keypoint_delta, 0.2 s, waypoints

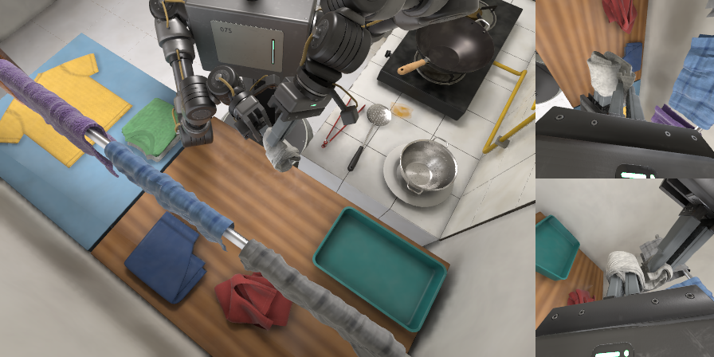R 24 605 310, 59 0 -81, -18 -97 -13, 4. L 11 552 310, -46 82 -34, -66 -57 -49, 7. Base. Camera 1751, -1 93 38, 100 1 0

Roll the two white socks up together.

R500500500500496499501504500 L506497501509508506504502503 B500500500
